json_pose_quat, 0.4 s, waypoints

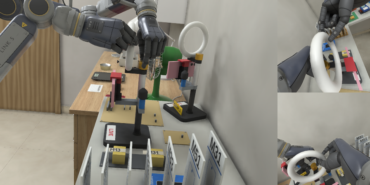R 582 28 331, 46 73 -50, 89 -41 22, 8, tips 16 31 124, 16 62 125, 7 45 63, -10 43 56, -22 42 51. L 613 101 263, -6 -4 -100, -56 83 0, 11, tips 7 -29 124, 20 -65 125, 6 -45 69, -10 -42 61, -22 -41 55. Camera 734 -658 453, -15 92 -35, 98 20 9
{"right": {"position": [0.582, 0.028, 0.331], "rotation": [0.185, -0.698, -0.512, -0.465], "gripper": 0.008, "thumb": [0.016, 0.031, 0.124], "index": [0.016, 0.062, 0.125], "middle": [0.007, 0.045, 0.063], "ring": [-0.010, 0.043, 0.056], "little": [-0.022, 0.042, 0.051]}, "left": {"position": [0.613, 0.101, 0.263], "rotation": [0.032, 0.292, -0.956, 0.009], "gripper": 0.011, "thumb": [0.007, -0.029, 0.124], "index": [0.020, -0.065, 0.125], "middle": [0.006, -0.045, 0.069], "ring": [-0.010, -0.042, 0.061], "little": [-0.022, -0.041, 0.055]}}

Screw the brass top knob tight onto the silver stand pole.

{"right": {"gripper": 0.000, "thumb": [0.018, 0.043, 0.121], "index": [0.017, 0.050, 0.121], "ring": [-0.010, 0.044, 0.055], "little": [-0.021, 0.041, 0.051]}, "left": {"rotation": [0.032, 0.292, -0.956, 0.008], "gripper": 0.000, "thumb": [0.009, -0.051, 0.120], "index": [0.022, -0.044, 0.119], "little": [-0.022, -0.041, 0.054]}}
